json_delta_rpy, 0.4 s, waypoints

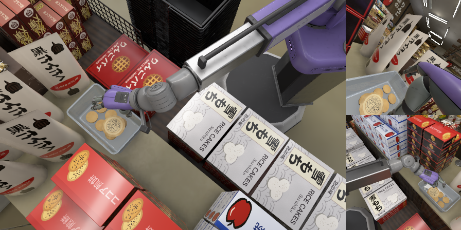R 812 316 160, 33 -8 -94, 91 -25 33, 93, tips 15 -10 122, 24 104 119, 6 105 123, -9 31 78, -18 32 70. Camera 635 603 960, -3 -30 -95, -100 9 0

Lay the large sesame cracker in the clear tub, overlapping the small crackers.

{"arm": {"position": {"x": -50.6, "y": -59.3, "z": 36.5}, "rotation": {"roll": -4.3, "pitch": -15.4, "yaw": 7.0}, "thumb": {"thumb_x": 0.1, "thumb_y": 0.1, "thumb_z": 0.0}, "index": {"index_x": -0.1, "index_y": 0.1, "index_z": -0.1}, "middle": {"middle_x": -0.1, "middle_y": 0.2, "middle_z": 0.0}, "ring": {"ring_x": -0.3, "ring_y": 0.2, "ring_z": -1.3}, "little": {"little_x": 0.7, "little_y": 0.5, "little_z": -0.3}}}
